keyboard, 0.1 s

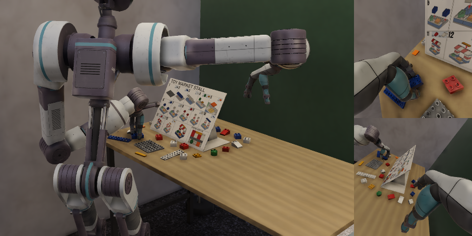R 366 554 1942, -10 99 -9, -50 3 87, 119, tips 21 -14 152, 30 130 154, 6 130 155. L -205 805 2135, -1 100 -1, 32 0 -95, 46, tips 22 -24 153, 30 -91 155, 6 -91 154. Base. Camera 826, 0 32 95, 100 0 0

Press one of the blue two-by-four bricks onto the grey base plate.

L> x1
